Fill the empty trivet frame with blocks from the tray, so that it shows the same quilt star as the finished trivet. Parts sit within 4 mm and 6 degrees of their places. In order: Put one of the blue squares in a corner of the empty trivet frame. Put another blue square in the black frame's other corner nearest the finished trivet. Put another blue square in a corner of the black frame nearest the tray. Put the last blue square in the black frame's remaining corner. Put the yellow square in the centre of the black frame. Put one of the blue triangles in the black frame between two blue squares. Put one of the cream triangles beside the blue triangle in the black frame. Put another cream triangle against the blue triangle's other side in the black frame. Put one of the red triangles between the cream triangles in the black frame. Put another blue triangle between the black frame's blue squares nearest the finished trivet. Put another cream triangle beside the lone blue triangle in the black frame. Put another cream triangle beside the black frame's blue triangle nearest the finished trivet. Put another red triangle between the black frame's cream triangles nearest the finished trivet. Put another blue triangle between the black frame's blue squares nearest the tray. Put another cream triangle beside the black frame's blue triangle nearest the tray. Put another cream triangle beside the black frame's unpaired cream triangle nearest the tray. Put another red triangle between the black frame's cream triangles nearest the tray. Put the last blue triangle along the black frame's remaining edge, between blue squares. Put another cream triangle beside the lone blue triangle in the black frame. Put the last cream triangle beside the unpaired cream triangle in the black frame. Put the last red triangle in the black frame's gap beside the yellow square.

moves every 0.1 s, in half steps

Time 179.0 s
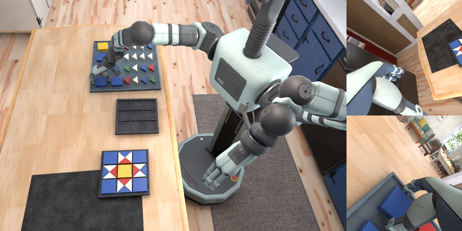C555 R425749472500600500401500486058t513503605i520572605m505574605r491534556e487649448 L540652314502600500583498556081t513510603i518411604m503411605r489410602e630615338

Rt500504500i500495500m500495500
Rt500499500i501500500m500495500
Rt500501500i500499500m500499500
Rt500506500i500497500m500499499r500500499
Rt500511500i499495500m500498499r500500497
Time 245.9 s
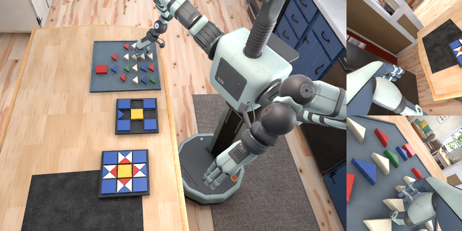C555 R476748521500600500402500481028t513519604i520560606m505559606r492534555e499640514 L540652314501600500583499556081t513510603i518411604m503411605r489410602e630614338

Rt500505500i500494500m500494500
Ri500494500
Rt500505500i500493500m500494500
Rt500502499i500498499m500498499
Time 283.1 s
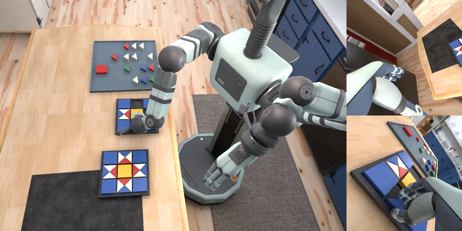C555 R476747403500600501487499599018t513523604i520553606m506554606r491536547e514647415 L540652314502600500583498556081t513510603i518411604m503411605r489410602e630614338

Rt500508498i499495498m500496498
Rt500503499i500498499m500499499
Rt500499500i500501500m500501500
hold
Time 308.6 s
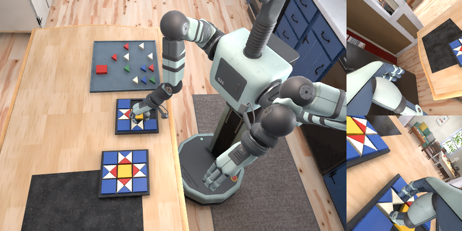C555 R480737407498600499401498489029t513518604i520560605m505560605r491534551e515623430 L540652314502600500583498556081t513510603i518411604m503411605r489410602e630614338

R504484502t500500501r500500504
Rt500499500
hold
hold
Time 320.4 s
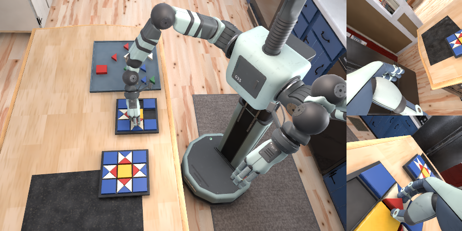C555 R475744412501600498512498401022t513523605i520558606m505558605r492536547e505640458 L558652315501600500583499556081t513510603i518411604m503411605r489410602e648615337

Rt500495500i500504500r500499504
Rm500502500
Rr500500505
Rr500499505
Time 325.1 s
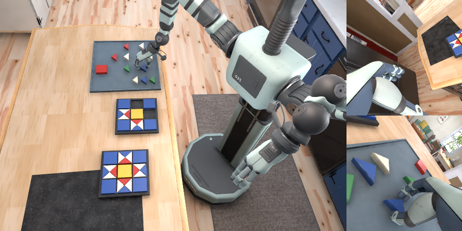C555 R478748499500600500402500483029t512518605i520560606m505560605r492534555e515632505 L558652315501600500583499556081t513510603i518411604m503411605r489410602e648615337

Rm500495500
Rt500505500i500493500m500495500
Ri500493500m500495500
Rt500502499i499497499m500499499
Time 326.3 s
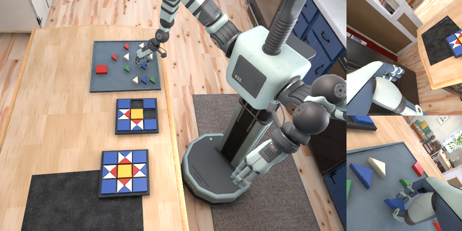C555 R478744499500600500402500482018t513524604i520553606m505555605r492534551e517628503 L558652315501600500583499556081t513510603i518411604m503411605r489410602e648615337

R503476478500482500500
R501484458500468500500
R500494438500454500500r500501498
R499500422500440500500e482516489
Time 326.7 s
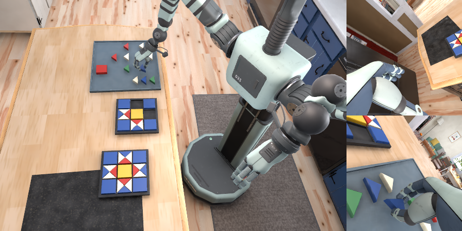C555 R477740489500600500410500456018t513524604i520553606m505555605r492535548e518625500 L558651315501600500583499556081t513510603i518411604m503411605r489410602e648615337

R497500412500432500500
R497500406500430500500
R497500404500430502500r500501499
R497500404500428502500
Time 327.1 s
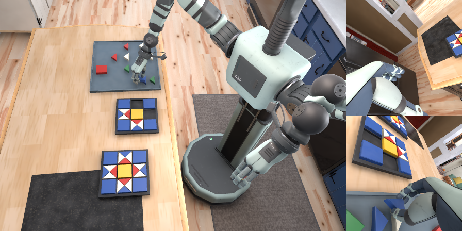C555 R475741469500600500443500418018t513524604i520553606m505555605r492536547e514627494 L558652315501600500583499556081t513510603i518411604m503411605r489410602e648615337

R499500404500428500500
R499500406500428500500
R499500410500432500500
R499502422500442500500
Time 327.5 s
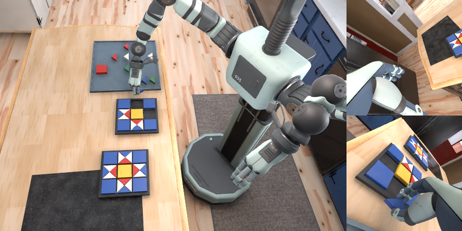C555 R474741452500600500485500401018t513524604i520553606m505555605r492536547e509631483 L558652315501600500583499556081t513510603i518411604m503411605r489410602e648615337

R500502436498454500500
R503506458498468500500
R503506476500482500500
R504506490
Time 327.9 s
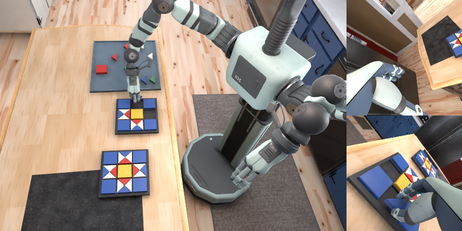C555 R473742442500600500511500401018t513524604i520553606m505555605r492536547e506635476 L558652315501600500583499556081t513510603i518411604m503411605r489410602e648615337

R504502496500498502500
R506502500
hold
hold
R508504496498500498500
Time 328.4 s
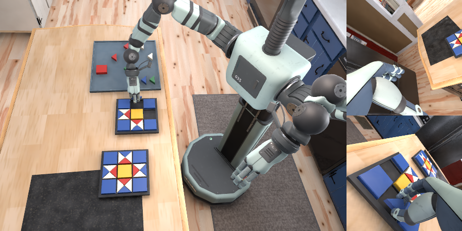C555 R473742442500600500511500401018t513524604i520553606m505555605r492536547e505635475 L558652315501600500583499556081t513510603i518411604m503411605r489410602e648615337

R510510494496500496500
R510516496
R506516498
R506516498
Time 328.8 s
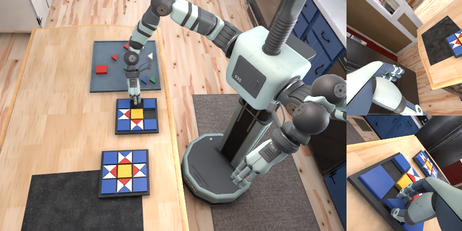C555 R473745441502600498511498401018t513524604i520553606m505555605r492536547e504638476 L558651315501600500583499556081t513510603i518411604m503411605r489410602e648615337

R506514498
R506510500
R504506504
R506504504
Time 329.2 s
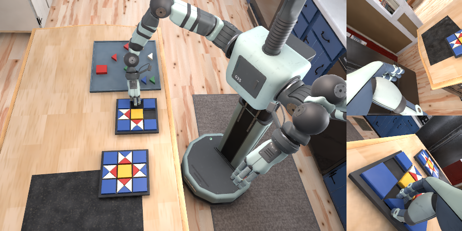C555 R473747441501600498511498401017t512524604i520553606m505555605r492536547e503640475 L558652315501600500583499556081t513510603i518411604m503411605r489410602e648615337

R506502502
hold
hold
Rt500504499i499497499m500498499
Rt500499500i500499500m500499500
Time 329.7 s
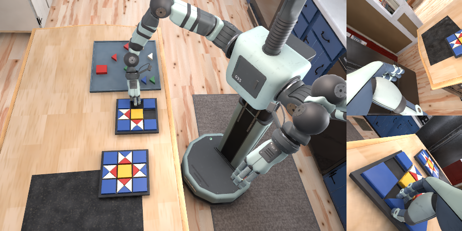C555 R473747441501600498511498401017t512524604i520553606m505555605r492536547e503640476 L558652315501600500583499556081t513510603i518411604m503411605r489410602e648615337

Ri500501500m500501500
Rt500499500
Rt500499500i500501500m500501500
Rt500498500i500501500m500501500
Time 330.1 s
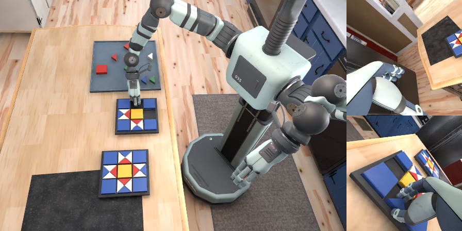C555 R473747442501600499511498401020t512523604i520555606m505557606r492536547e503640476 L558652315501600500583499556081t513510603i518411604m503411605r489410602e648615337

Rt500494500i500505499m500505499
Rt501492500i499508499m500506499r500499504
Rt501491501i499506500
Ri500503500m500501500r500499504
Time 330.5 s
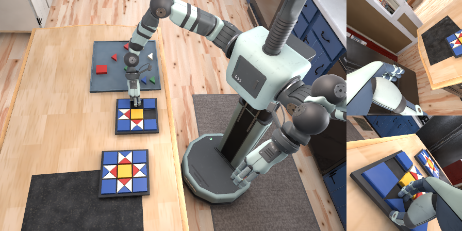C555 R473747442501600499511499401033t513517604i520562605m505563605r492535550e503640476 L558652315501600500583499556081t513510603i518411604m503411605r489410602e648615337

R506498498t500499500i500499500m500498500r500499504
R506492498t500503500i500499500r500499504
R506484498
R506478500r500500502
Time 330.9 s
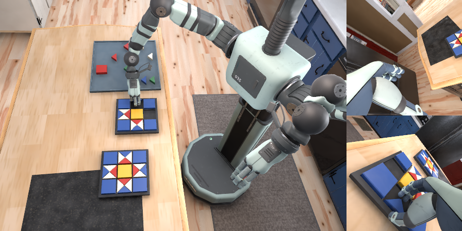C555 R473746442501600498511498401032t513516605i520561605m505561605r492534554e504639476 L558652315501600500583499556081t513510603i518411604m503411605r489410602e648615337

R502478508500506500500
R499482518500512500500
R495488540500524500500
R488494568500540500500
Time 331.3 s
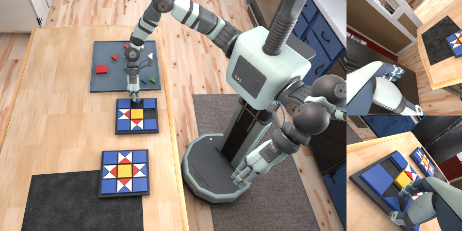C555 R472742444501600499505498400031t513518605i520561605m505561605r492534555e506635479 L558652315501600500583499556081t513510603i518411604m503411605r489410602e648615337

R481498593500554500500
R478500609500564500500
R476500617502570500500
R474500621502572500500
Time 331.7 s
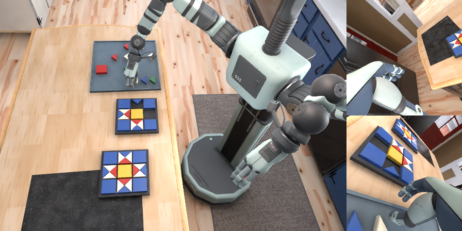C555 R467742468501600499458499409031t513518605i520561605m505561605r492534555e510633494 L558651315501600500583499556081t513510603i518411604m503411605r489410602e648615337

R474500619502570500500
R472500619502570500500
R472500621502572502500
R474500621502572502500
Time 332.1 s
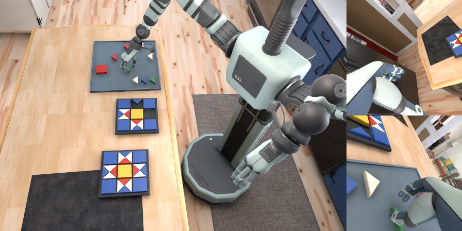C555 R460742494500600499418500443031t513518605i520561605m505561605r492534555e514633504 L558652315501600500583499556081t513510603i518411604m503411605r489410602e648615337

R478500615502568500500e505522534
R480500601502560500500
R485502579502548500500
R492506552500532500500
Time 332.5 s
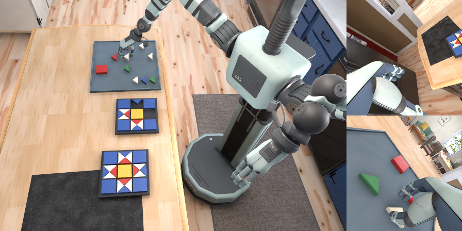C555 R455742515500600500401500483031t513518605i520561605m505561605r492534555e517634509 L558651315501600500583499556081t513510603i518411604m503411605r489410602e648615337

R497504528500518502500
R502504510
R504502502
hold
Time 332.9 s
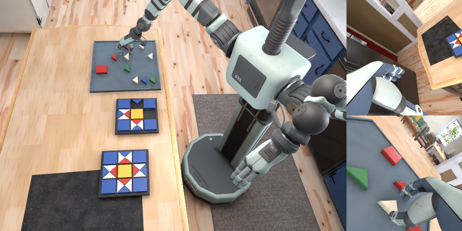C555 R454743519500600500400500492031t513518605i520561605m505561605r492534555e517635510 L558652315501600500583499556081t513510603i518411604m503411605r489410602e648615337

hold
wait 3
R506498496
hold
hold
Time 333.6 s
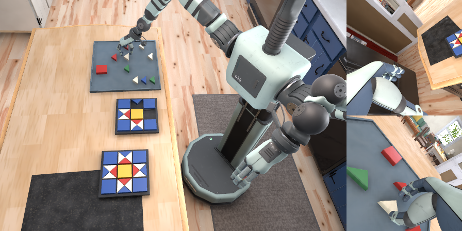C555 R454743519500600500400500491031t513518605i520561605m505561605r492534555e517635510 L558652315501600500583499556081t513510603i518411604m503411605r489410602e648615337

hold
R504506498
R502514498
R504518498
R504518498
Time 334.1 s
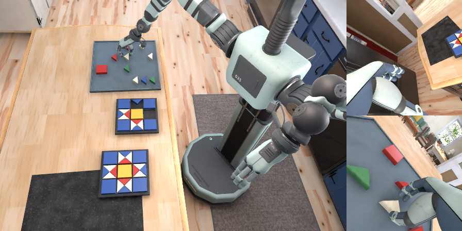C555 R453746519500600500400500491031t513518605i520561605m505561605r492534555e516637511 L558652315501600500583499556081t513510603i518411604m503411605r489410602e648615337

R506516498
R506514500
hold
hold
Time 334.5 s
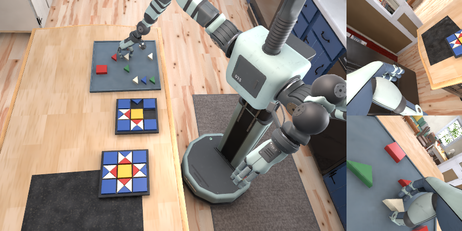C555 R453748519500600500400500491031t513518605i520561605m505561605r492534555e515639511 L558652315501600500583499556081t513510603i518411604m503411605r489410602e648615337

hold
Rt500504500i500496500m500498501
Rt500505500i500495500m500496501
Rt500505500i500495500m500496500
R506500498t500505500i500494500m500495500
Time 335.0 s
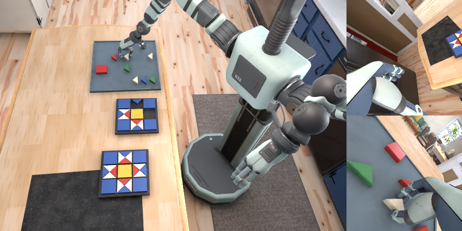C555 R453748519500600500400500491023t513522605i520557605m505558605r492534555e515639511 L558652315501600500583499556081t513510603i518411604m503411605r489410602e648615337

Rt499505500i500494500m500495500
Rt499500500i500496500m500495500
Rt500504499i500498499m500498499
Rt501510497i499497498m500497498r500500498
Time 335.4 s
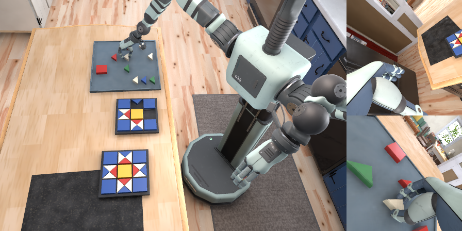C555 R453748519500600500400500491019t512522605i520553606m505554606r492534555e515639511 L558652315501600500583499556081t513510603i518411604m503411605r489410602e648615337

R506496498t501511497
R506488498t501511497i499495499m500496498r500500497
R504480498
R504472498t501509498r500500498
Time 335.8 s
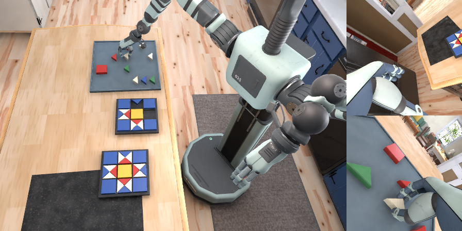C555 R453746519500600500400500491017t513524604i520554606m505555605r492534552e516638511 L558652315501600500583499556081t513510603i518411604m503411605r489410602e648615337

R508470492r500500498
R511470480
R519478459r500500498
R524490435
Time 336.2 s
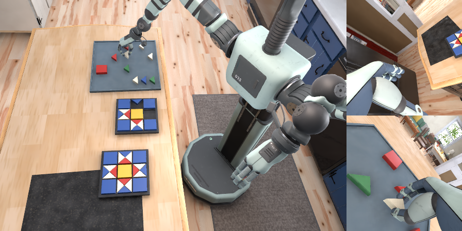C555 R454741515500600500400500491017t513524605i520554606m505555605r492534550e517632507 L558651315501600500583499556081t513510603i518411604m503411605r489410602e648615337

R531498411r500501498
R534500395500498498500e485492461
R538500387e482492455
R540500387r500501498e480496447
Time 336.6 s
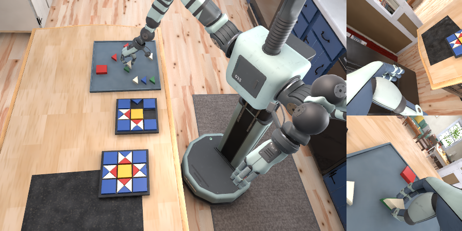C555 R460740494500600500400500490017t513524605i520554606m505555605r492535548e516627499 L558652315501600500583499556081t513510603i518411604m503411605r489410602e648615337

R540500385e478498439
R538500385500498500500
R538500387
R538502387
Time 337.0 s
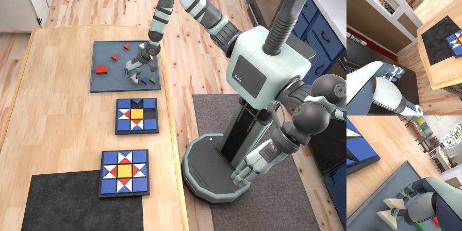C555 R468740470500600500401500490017t513524605i520554606m505555605r492536547e514624485 L558651315501600500583499556081t513510603i518411604m503411605r489410602e648615337

R538502385500498498500
R538502385
R536502395
R533502411
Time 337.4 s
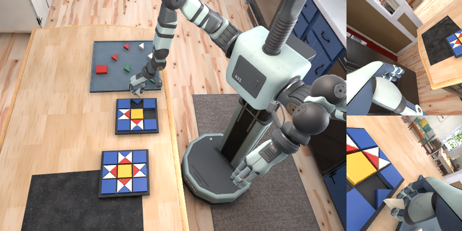C555 R475740447501600501401501488017t513524605i520554606m505555605r492536547e514623462 L558652315501600500583499556081t513510603i518411604m503411605r489410602e648615337

R524504435
R517508459
R509508480
hold
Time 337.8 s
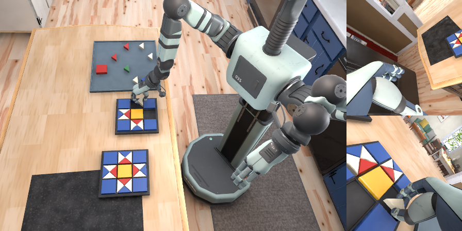C555 R478741437501600500401501489017t513524605i520554606m505555605r492536547e516625452 L558651315501600500583499556081t513510603i518411604m503411605r489410602e648615337

R504502498
hold
hold
R504502500498500502500
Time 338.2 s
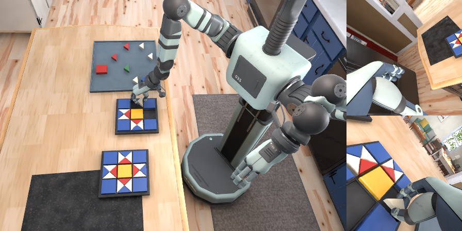C555 R477742437501600500401501489017t513524605i520554606m505555605r492536547e516625452 L558651315501600500583499556081t513510603i518411604m503411605r489410602e648615337

R504506502494500504500
R504510502
R504512500
R506512498
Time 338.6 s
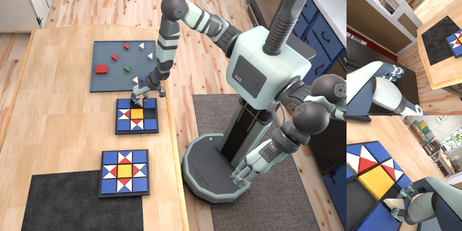C555 R477744438499600498401499489017t513524605i520554606m505555605r492536547e514627453 L558651315501600500583499556081t513510603i518411604m503411605r489410602e648615337

R506510496
R504506498
hold
R504502500
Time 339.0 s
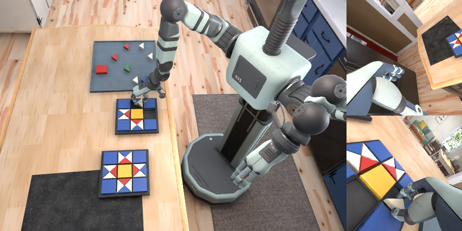C555 R477745438499600498401499489017t513524605i520554606m505555605r492536547e513628453 L558652315501600500583499556081t513510603i518411604m503411605r489410602e648615337

hold
hold
hold
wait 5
Rt501505499i499497499m500498500
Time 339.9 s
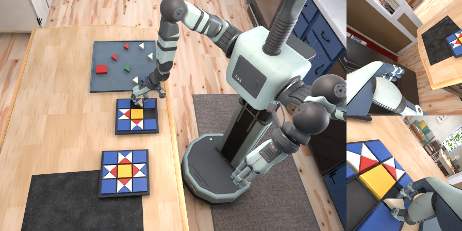C555 R477745438499600498401499489017t513524605i520554606m505555605r492536547e513628453 L558652315501600500583499556081t513510603i518411604m503411605r489410602e648615337

Rt500501500i500499500m500499500
R504502500t500499500i500501500m500501500
hold
Rt500499500i500501500m500501500
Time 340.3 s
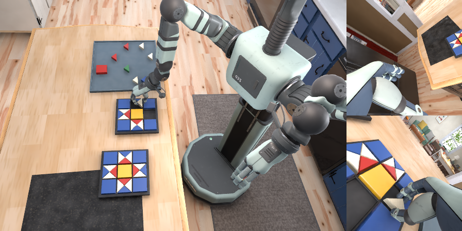C555 R477745438499600498401499489020t513523605i520555606m505556605r492536547e513628453 L558652315501600500583499556081t513510603i518411604m503411605r489410602e648615337

R506502498t500498500i500501500m500501500
Rt500494500i500505500m500505500
Rt499493499i499508499m500507499r500499504
Rt499493500i500505500m500505500
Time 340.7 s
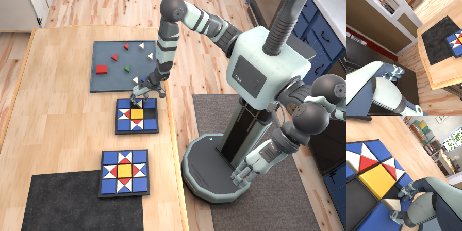C555 R477745438499600498401499489030t513518604i520561605m505562605r492535549e513628453 L558652315501600500583499556081t513510603i518411604m503411605r489410602e648615337

Rt499495500i500502500m500501500r500499504
Ri500499500r500499505
R506498498
R504492498r500499504
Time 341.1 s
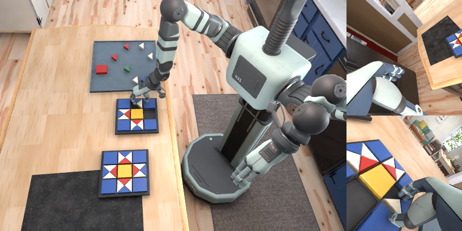C555 R477744438499600498401499489034t512515604i520561605m505562605r492534554e513628453 L558652315501600500583499556081t513510603i518411604m503411605r489410602e648615337

R504488500t500501500r500500502
R504488508t500502500
R505492520t500503500
R503496540
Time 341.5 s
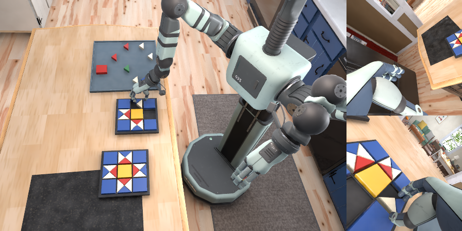C555 R477742441499600498401499488032t512517604i520561605m505562605r492534556e514626455 L558652315501600500583499556081t513510603i518411604m503411605r489410602e648615337

R500498568
R499500592500502500500
R500500612
R500500622502502500500
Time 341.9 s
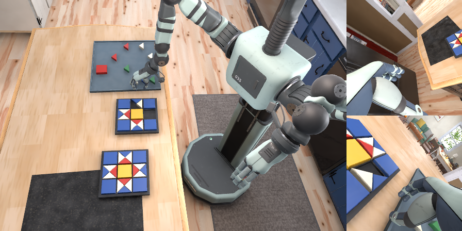C555 R476742461499600498401499490031t512518604i520561605m505562605r492534556e512624474 L558652315501600500583499556081t513510603i518411604m503411605r489410602e648615337

R500500624
R498500624
R498500626502500502500
R500500626502502500500
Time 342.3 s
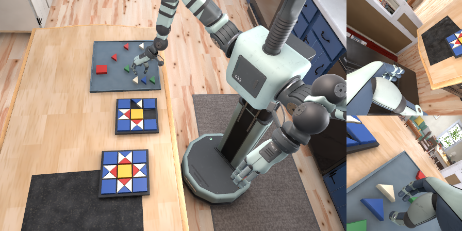C555 R475742487499600498400499490031t512518604i520561605m505562605r492534556e517625498 L558651315501600500583499556081t513510603i518411604m503411605r489410602e648615337

R500502626e505518538
R499500628e497522526
R501500628502500500500e489530522
R500500624502502502500e485536523
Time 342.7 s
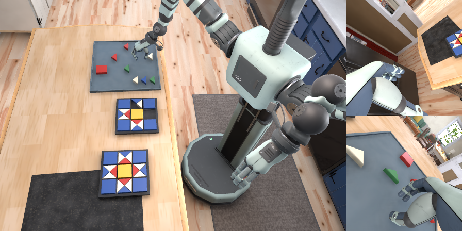C555 R474742510500600499400500491031t512518604i520561605m505562605r492534556e519628506 L558651315501600500583499556081t513510603i518411604m503411605r489410602e648615337

R500502624
R502500616
R502502604502500500500
R503504580
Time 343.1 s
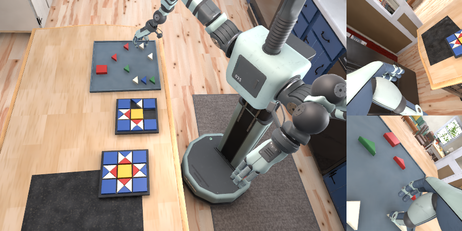C555 R473742538500600500400500492031t512518604i520561605m505562605r492534556e519634513 L558651315501600500583499556081t513510603i518411604m503411605r489410602e648615337

R504506554
R503506530500502500500
hold
R504502500
